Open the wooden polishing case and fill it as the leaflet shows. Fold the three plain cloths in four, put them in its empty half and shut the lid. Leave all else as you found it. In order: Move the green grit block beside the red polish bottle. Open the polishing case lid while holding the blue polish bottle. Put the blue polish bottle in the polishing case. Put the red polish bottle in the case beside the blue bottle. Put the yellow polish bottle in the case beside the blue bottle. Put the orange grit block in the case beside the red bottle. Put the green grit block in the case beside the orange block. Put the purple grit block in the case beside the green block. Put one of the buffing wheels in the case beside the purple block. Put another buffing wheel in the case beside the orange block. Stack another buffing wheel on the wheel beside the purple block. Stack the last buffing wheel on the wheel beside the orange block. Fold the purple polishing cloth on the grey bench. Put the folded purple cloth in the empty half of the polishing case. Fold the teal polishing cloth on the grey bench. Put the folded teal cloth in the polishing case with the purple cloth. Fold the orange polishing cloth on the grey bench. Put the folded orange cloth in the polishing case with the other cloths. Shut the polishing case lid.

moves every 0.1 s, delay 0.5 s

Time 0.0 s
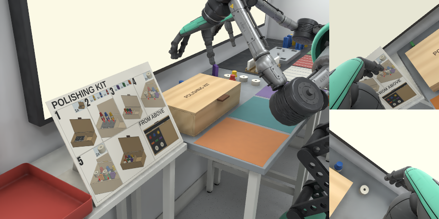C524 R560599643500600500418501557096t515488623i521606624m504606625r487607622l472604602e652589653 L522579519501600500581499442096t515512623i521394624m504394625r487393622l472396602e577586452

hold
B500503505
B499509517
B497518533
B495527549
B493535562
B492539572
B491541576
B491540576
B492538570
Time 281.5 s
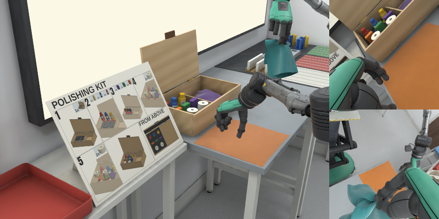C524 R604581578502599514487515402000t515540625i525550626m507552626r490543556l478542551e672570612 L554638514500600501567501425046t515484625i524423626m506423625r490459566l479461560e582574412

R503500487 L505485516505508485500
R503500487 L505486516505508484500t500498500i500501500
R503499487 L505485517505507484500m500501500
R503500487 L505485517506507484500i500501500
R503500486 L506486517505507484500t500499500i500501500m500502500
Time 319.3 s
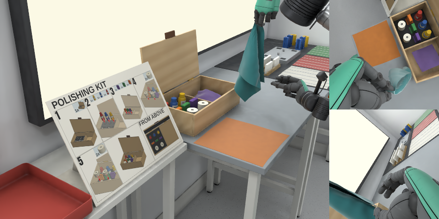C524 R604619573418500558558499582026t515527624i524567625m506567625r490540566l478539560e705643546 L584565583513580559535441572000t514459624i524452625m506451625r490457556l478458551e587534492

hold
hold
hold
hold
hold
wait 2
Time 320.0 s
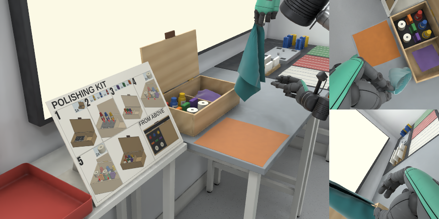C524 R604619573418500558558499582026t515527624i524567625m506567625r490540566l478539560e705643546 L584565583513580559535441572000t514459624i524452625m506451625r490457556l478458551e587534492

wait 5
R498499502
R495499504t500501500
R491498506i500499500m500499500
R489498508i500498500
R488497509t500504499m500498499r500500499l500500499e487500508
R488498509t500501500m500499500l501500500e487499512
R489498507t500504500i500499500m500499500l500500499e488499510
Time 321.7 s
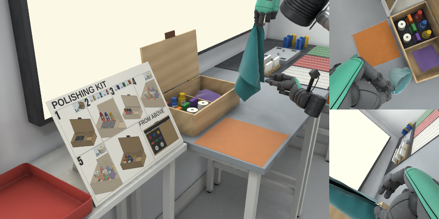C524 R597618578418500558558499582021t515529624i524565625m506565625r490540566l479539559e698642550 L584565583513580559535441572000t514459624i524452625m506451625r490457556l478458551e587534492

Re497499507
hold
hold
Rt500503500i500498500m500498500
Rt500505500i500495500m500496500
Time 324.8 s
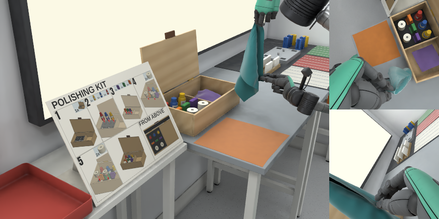C524 R594618581418500558558499582000t515542626i524550625m506551626r490541558l479540552e695642553 L584565583513580559535441572000t514459624i524452625m506451625r490457556l478458551e587534492

Re500501496
Re502501487
Re504502479
R501499500500499500500 L500499499500501500500
R502499502500496500500 L500500499499504501500
R504497507500493501500 L499499499498507502500
R507496510500490502500 L499500500497509504500
R509496511500488502500 L499500499497511505500
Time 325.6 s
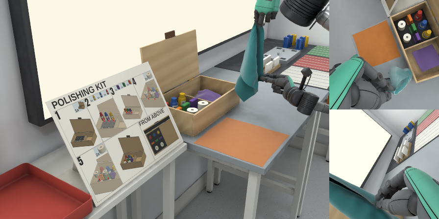C524 R594618581418500558558500582000t515542626i524550625m506551626r490543556l478542551e696642549 L584565583513580559535441572000t514459624i524452625m506451625r490457556l478458551e587534492

R509496511501487502500 L499501498496512505500
R508496511501486501500e529494528 L499501498496512505500
R508495511501486501500 L499501499496512505500
R508495512500487501500 L499500499497512505500
R509496512500487502500 L499500499497513504500
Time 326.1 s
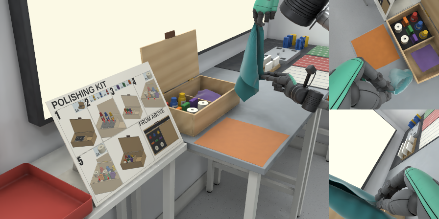C524 R596616584411498545545501589000t515542626i524550625m506551626r490543556l478542551e704643553 L584565582517583553549446568000t514459624i524452625m506450625r490457556l478458551e588534493

R508496512501487502500 L499500498497512504500
R508496511501487502500 L499501498496512505500
R508496512501487502500 L499501499496512505500
R508496512500486501500 L499500499496512505500e502496498
R507495512500486501500 L499500499497512505500
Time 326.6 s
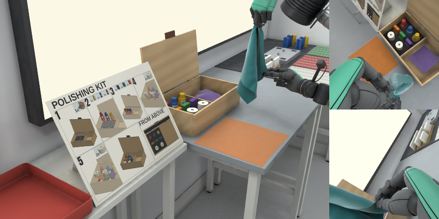C524 R600614589403495523523501597000t515543626i524550625m506551627r490543556l478542551e718639566 L583566581521587544566454559000t514459624i524452625m506450626r490457556l478458551e588533493

R507495511500487501500 L499500498497512505500
R507496510501487501500 L499502498497512504500
R506496510501486500500 L499502498498510504500
R504496509501486499500 L499502499499509505500
R503497509500486499500 L500502499499509505500
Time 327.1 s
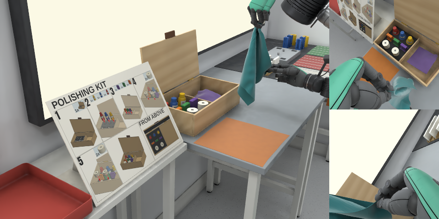C524 R603612593400493502502500600000t515543625i524550625m507551627r490543556l478542551e731629579 L583566580522591535580463548000t514459624i524452625m506450626r490457556l478458551e589532492

R503497509501486498500 L500502499500509504500
R504497509501486498500 L499502499500509504500
R503496508501486499500e509482510 L499503499500508504500
R503496508501486499500e506489505 L499503499499508504500
R503496509501486499500 L500502499499509504500
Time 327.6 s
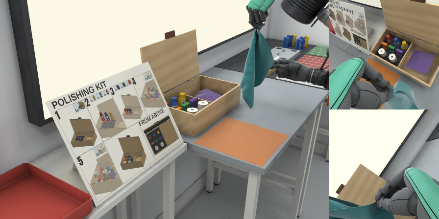C524 R605610597403493478478499598000t515543625i524550625m507552627r490543556l478542551e740616590 L582567579520594528590471533000t514459624i524452625m506450626r490457556l478458551e587532491

R503496509501486498500 L500502499500509505500e498497493
R503497509500487498500 L500502499500509505500
R503497508501487498500 L500502498500508504500
R502497508501486499500 L500502499500508504500
R502497508501486499500 L499503499500509504500
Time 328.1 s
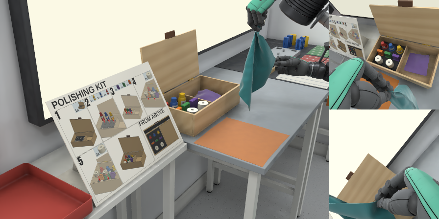C524 R607609600411495455455498589000t515543625i524550625m507552627r490543556l478542551e744609594 L582569579518595524595477520000t514459624i524452625m506450626r490457556l478458551e586533488

R502497508501486499500 L499503499499509504500
R502496507501486498500 L499502499499508504500
R502495507501487498500 L500502499500508504500
R502494507503489496500 L499503499501508504500
R501492508506493494500 L498504498501508504500
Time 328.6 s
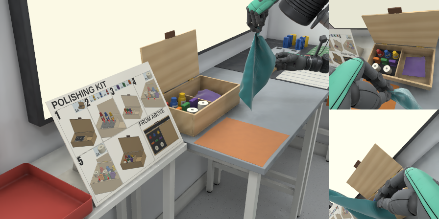C524 R609608604425498434434499575000t515544625i524551625m507552627r490543556l478542551e740619587 L581571578514597522599485503000t514459624i524452625m506450626r490457556l478458551e584532485

R500489508509497492500 L497505498502508503500
R499488508511501491500 L496505498503507502500
R499487507512502490500 L497506498503507502500
R499487507513502490500 L497505499503507502500
R498487506513502490500 L496505499503507502500e495502489
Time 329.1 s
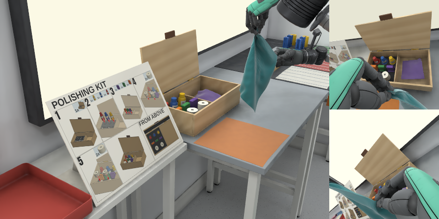C524 R610605608438507422421500562000t515544625i524551625m507552627r490543556l478542551e734616594 L581572578510597521599492489000t514459624i524452625m506450626r490457556l478458551e582533482

R498487507512503490500 L496505499503507502500
R498487507512502490500 L496506498503507502500
R498487506512502490500 L496506498503507502500
R498488507512502490500 L496505498503507502500
R499488507512503490500 L496506499503506502500
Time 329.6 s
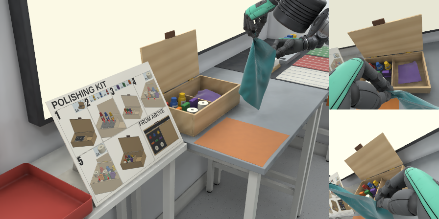C524 R610601611440531427423500564000t515544625i524550625m506551627r490543556l478542551e737599604 L579575577510597524597496478000t514459624i524452625m506450626r490457556l478458551e579535476

R499488507513502490500 L496506499503506503500
R498489506513502491500 L497506499503506503500
R497491506512501493500 L497505500503506502500
R497493505511499494500 L498506500503506502500
R498494505511498495500 L498506500502505502500
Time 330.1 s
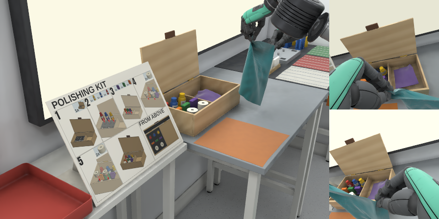C524 R609596615445555438425500567000t515544625i524550625m506551626r490543556l478542551e736584611 L577578577510596528594500467000t514459624i524452625m506450626r490457556l478458551e576538471

R498494504511498496500 L498507500502505503500
R498494504512498496500 L498506501502505503500
R498494504512498496500 L498507501502505503500
R498495505511498496500 L499507500502505502500
R498495505511499496500 L498507500502505502500
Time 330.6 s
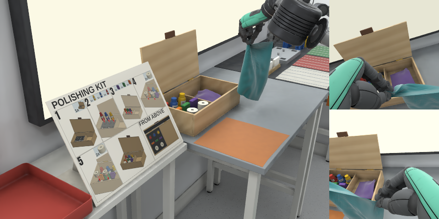C524 R608592619453574452425495566000t515544625i524550625m506551626r490543556l478542551e730585613 L576581577509594532590506457000t514459624i524452625m506450626r490457556l478458551e574541467

R497495505511499496500 L498506500503505502500
R497494504512498496500 L498506500502505503500
R498494504512498496500 L498507500502505503500
R499495504511498496500 L498506500502504503500e499502495
R499496503508499497500 L498505499502503502500
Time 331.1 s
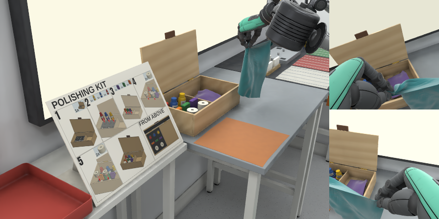C524 R607590621460585467423488562000t515544625i524550625m506551626r490543556l478542551e724586615 L575585578508594535585512449000t514459624i524452625m506450626r490457556l478458551e572544465

R499497502505499498500 L498503499501502501500
R500498502
hold
L499499499
hold
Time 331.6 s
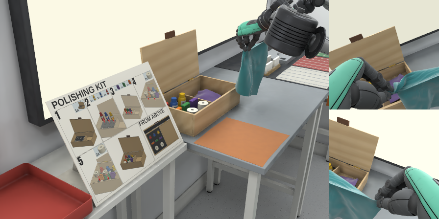C524 R606588623466592481420483557000t515544625i525551626m506551626r490543556l478542551e719586616 L574588578506592538581517444000t514459624i524452625m506450626r490457556l478458551e571546462

hold
hold
hold
hold
hold
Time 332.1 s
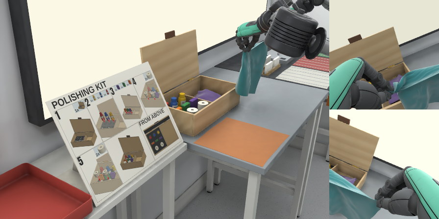C524 R606588624467593482420482557000t515544625i525551626m506551626r490543556l478542551e718586616 L574588578507592538580517443000t514459624i524452625m506450626r490457556l478458551e571546462

hold
hold
hold
hold
hold
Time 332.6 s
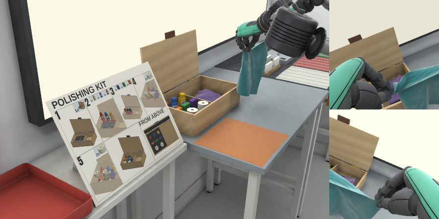C524 R606588624467593482420482557000t515544625i525551626m506551626r490543556l478542551e718586616 L574588578507592538580517443000t514459624i524452625m506450626r490457556l478458551e571546462

hold
hold
hold
hold
hold
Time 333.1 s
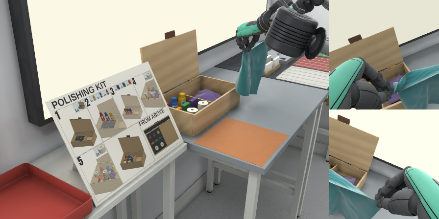C524 R606588624467593482420482557000t515544625i525551626m506551626r490543556l478542551e718586616 L574588578507592538580517443000t514459624i524452625m506450626r490457556l478458551e571546462

hold
R501499500 L500499500
R500499498 L500499501
R498499497 L501499503
R497500495 L503500504
R497500495500500500500 L504500505
R497500494 L504499505
R497499495 L503499504
R497500496 L503499503
hold
R500500499
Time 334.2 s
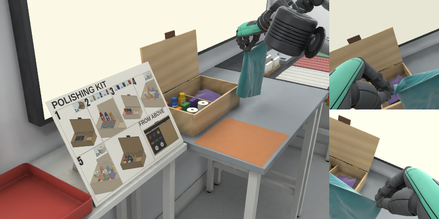C524 R605588622467593482420482557000t515544625i524551625m506551626r490543556l478542551e717587616 L575588580507592537581517443000t514459624i524452625m506450626r490457556l478458551e571546464

L500500500
hold
hold
hold
hold
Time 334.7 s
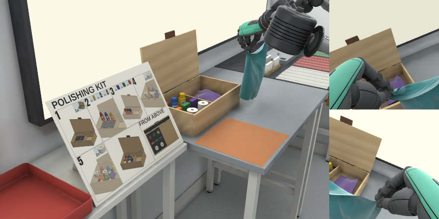C524 R604588621467593482420482557000t515544625i524551625m506551626r490543556l478542551e715587616 L576588581507592537581517443000t514459624i524452625m506450626r490457556l478458551e572546466

hold
hold
hold
hold
hold
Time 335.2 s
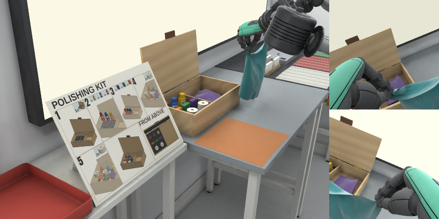C524 R604588621467593482420482557000t515544625i524551625m506551626r490543556l478542551e715587616 L576588581507592538581517443000t514459624i524452625m506450626r490457556l478458551e572546466

hold
hold
hold
hold
hold
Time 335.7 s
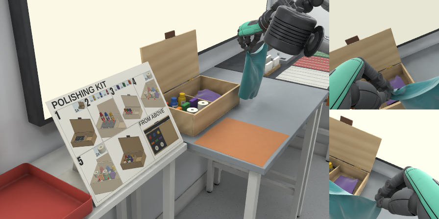C524 R604588621467593482420482557000t515544625i524551625m506551626r490543556l478542551e715587616 L576588581507592537581517443000t514459624i524452625m506450626r490457556l478458551e572546466

hold
hold
hold
hold
hold
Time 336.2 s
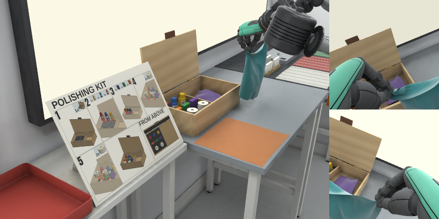C524 R604588621467593482420482557000t515544625i524551625m506551626r490543556l478542551e715587616 L576588581507592538581517443000t514459624i524452625m506450626r490457556l478458551e572546466

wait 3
L500499500499498498500
L500499500498495495500
L500499500497491491500
R501499499 L500500500496489488500
L499500499496487486500
L499500499496487486500e503497510
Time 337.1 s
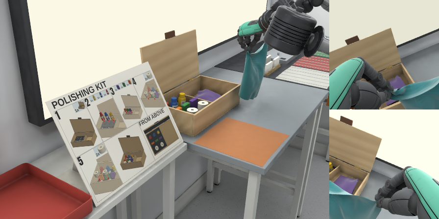C524 R604588621467593482420482557000t515544625i524551625m506551626r490543556l478542551e715587616 L576588581507592537581517443000t514459624i524452625m506450626r490457556l478458551e572546466

R501500500 L499500499495487486500
L499499500495487486500
R502500500 L500500500495487486500
L499500499496487486500
R501500499 L499501499496487487500
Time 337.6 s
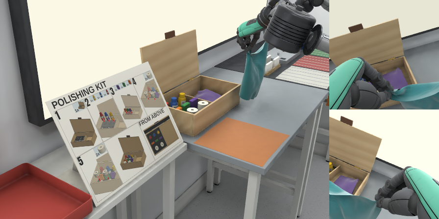C524 R604588621467593482420482557000t515544625i524551625m506551626r490543556l478542551e716587616 L576588581517592534591498458000t514459624i524452625m506450626r490457556l478458551e573545470

L499500499496487487500
R501499499 L500500499495487486500
L499500499495487486500
L499501499495487486500e503501509
R501500499 L500500499496487487500
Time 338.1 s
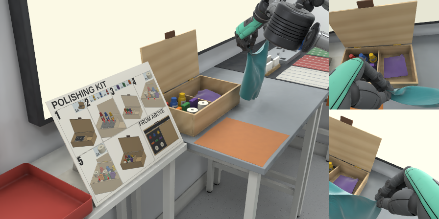C524 R605588621467593482420482557000t515544625i524551625m506551626r490543556l478542551e716587616 L577588581532589532594473480000t514459624i524451625m506450626r490457556l478458551e574546475

L499500498496487487500
L500500499496488486500
R501499499 L500501499496488486500
L499501499495487486500
R501500500 L499501498495487486500
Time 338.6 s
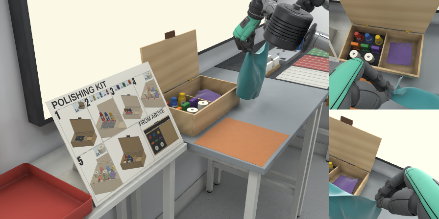C524 R605588620467593482420482557000t515544625i524551625m506551626r490543556l478542551e717587616 L577588581545583534587451504000t514459624i524451625m506450626r490457556l478458551e575547480

R501500500 L500500498496487486500
L500500498496487487500
R501499499 L500501498496487487500
R501500499 L500501499496487486500e501503504
R501500499 L500501499496487486500
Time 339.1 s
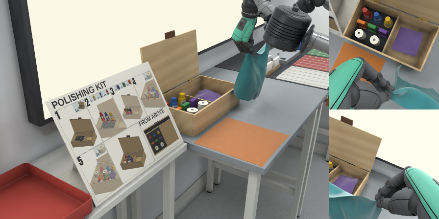C524 R605588620467593482420482557000t515544625i524551625m506551626r490543556l478542551e717587616 L577588580555574539570434527000t514458624i524451625m506450626r490457556l478458551e576549484

L500501498495488486500
R502500500 L501502497495488486500
L500501498496487486500
L500500498496487487500
R501499500 L500500497496490489500
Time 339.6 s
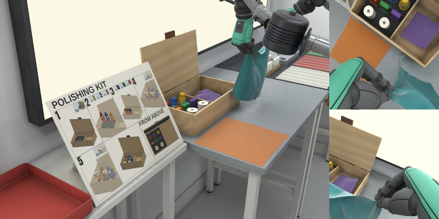C524 R606588620467593482420482557000t515544625i524551625m506551626r490543556l478542551e718587616 L577588580562563547544422545000t514458624i524451625m506451626r490457556l478458551e576551486

R502499501 L499500497497493492500
R503499503 L498500496499496495500
R504500505 L497500495
R503500504 L498500495
R503500503 L499500497
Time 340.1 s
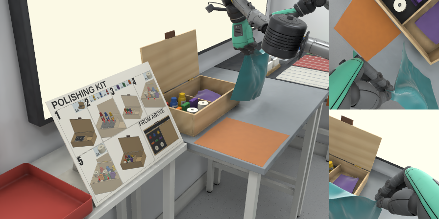C524 R606588620467593482420482557000t515544625i524551625m506551626r490543556l478542551e718586616 L577588579564552557512420559000t515458624i524451625m506451626r490457556l478458551e575555487

L499500498
hold
hold
L500499500
hold
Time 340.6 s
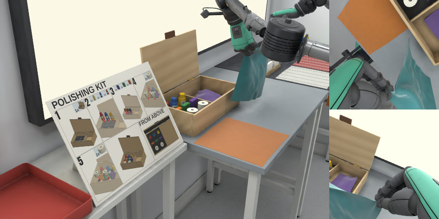C524 R607588622467593482420482557000t515544625i524551625m506551626r490543556l478542551e720586616 L576588577564550559507420560000t515458624i524451625m506451626r490457556l478458551e574556485

hold
R500499500
hold
hold
hold
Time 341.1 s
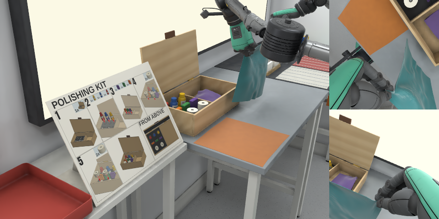C524 R608588622467593482420482557000t515544625i524551625m506551626r490543556l478542551e720586616 L576588577564550559507420560000t515458624i524451625m506451626r490457556l478458551e574556485

hold
R503500498500499499500 L503500498
R507500495500498499500 L507500495
R513500491499496498500 L513501491
R517501488499494498500 L518501488
R520502487499492497500 L521502486e493500480
R522502486499492497500e525482495 L522501485e495498480
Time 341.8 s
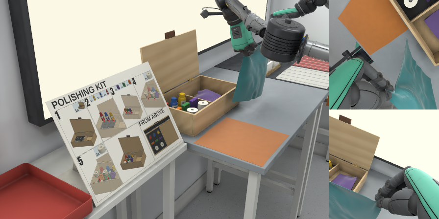C524 R608588622468593481419483556000t515544625i524551625m506551626r490543556l478542551e720586616 L577588577564550559507420560000t515458624i524451625m506451626r490457556l478458551e574556485

R522501486499492497500e526478493 L523502485e494499481
R522501486499492497500 L523501486e496500482
R522502486498492497500 L523502485e496502483
R522501486498492497500 L522501485e497500484
R522502486498492496500 L522503485
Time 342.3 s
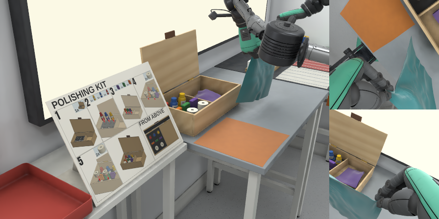C524 R616589616473594477413487548000t515544625i524550625m506551626r490543556l478542551e729580614 L585589571564550559507420560000t515458624i524451625m506451626r490457556l478458551e571557476

R522501486499492496500 L522501486
R522502485499492497500 L523502485
R522502486498492497500 L523502485
R522502486498492497500 L523502485
R521502487498492497500 L521502486
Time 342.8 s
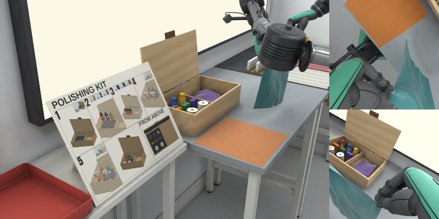C524 R628590609481594472407492536000t515544625i524550625m506551626r490543556l478542551e742564609 L596590564564550559507420560000t515458624i524451625m506451626r490457556l478458551e569557467

R517503489499493498500 L517503489
R511505493499495498500 L511505493
R501508499499499498500 L501508499
R494510505 L493510505
R489512508500503499500 L489511508
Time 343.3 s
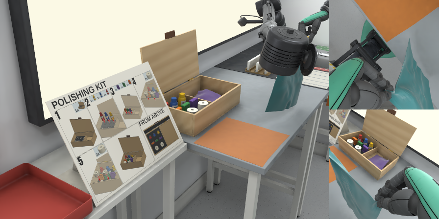C524 R640591601491594468403498522000t515544625i524550625m506551627r490543556l478542551e751552600 L608591556564550559507420560000t515458624i524451625m506451626r490457556l478458551e568557461

R488512509500504500500 L488512509e500502505
R487512509500504500500 L487512508
R488511509500504500500 L487511508
R488511509501504500500 L488512508
R488511509501504500500 L487512509
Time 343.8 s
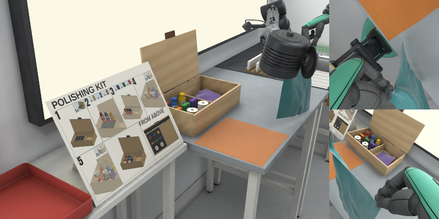C524 R639595601493594467402500521000t515544625i524550625m506551627r490543556l478542551e750553601 L608595557564550559507420560000t515458624i524451625m506451626r490457556l478458551e568559461

R487512509500503500500 L487512509
R487512509500503500500 L487512509
R488512509500504501500 L487512509
R488512508500504500500 L487511508
R488512508500504500500 L488511508
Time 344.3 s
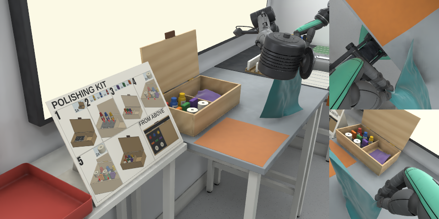C524 R632602606491594468404501529000t515544625i524550625m506551627r490543556l478542551e745560606 L601602562564550559507420560000t515458624i524451625m506451626r490457556l478458551e568561464

R488511508501504500500 L488512508
R488512509501504500500 L487512508
R488512509500503500500 L488512508
R488512508500503500500 L488512508
R488512508500503500500 L488513509
